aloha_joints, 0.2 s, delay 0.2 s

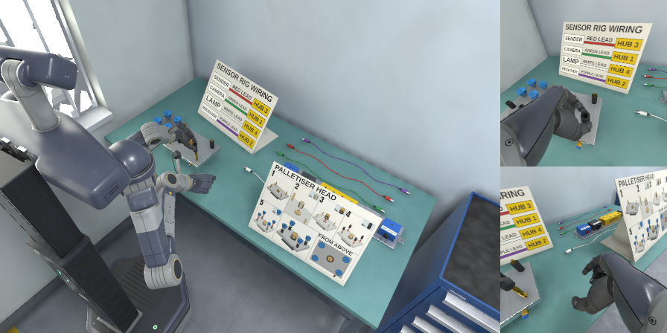R joints -54 -38 27 131 -27 -67 117, 380 -221 113, 56 33 -76, 48 -88 -3, 32, tips 15 14 124, 16 79 125, 6 43 74, -10 40 66, -21 39 60. L joints -45 24 -1 96 -26 -79 79, 483 -107 156, 23 -49 -84, -90 -43 0, 6, tips 15 -32 124, 15 -61 125, 7 -45 63, -10 -43 56, -22 -41 51. Torso joints 661. Base. Camera -296 -754 1176, 59 29 -76, 48 -88 4
[-0.783, 0.412, -0.020, 1.674, -0.452, -1.383, 1.370, 0.06, 0.015, -0.032, 0.124, 0.015, -0.061, 0.125, 0.007, -0.045, 0.063, -0.010, -0.043, 0.056, -0.022, -0.041, 0.051, -0.945, -0.655, 0.464, 2.286, -0.478, -1.176, 2.039, 0.33, 0.015, 0.014, 0.124, 0.016, 0.079, 0.125, 0.006, 0.043, 0.074, -0.010, 0.040, 0.066, -0.021, 0.039, 0.060, 0.661, 0.000, 0.000, 0.000]

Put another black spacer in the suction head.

[-0.781, 0.395, -0.020, 1.661, -0.453, -1.347, 1.386, 0.00, 0.017, -0.046, 0.120, 0.017, -0.048, 0.121, 0.007, -0.045, 0.063, -0.010, -0.042, 0.056, -0.021, -0.041, 0.051, -0.945, -0.655, 0.463, 2.286, -0.478, -1.176, 2.039, 0.33, 0.015, 0.014, 0.124, 0.015, 0.079, 0.125, 0.006, 0.043, 0.074, -0.010, 0.040, 0.066, -0.021, 0.039, 0.060, 0.661, 0.000, 0.000, 0.000]
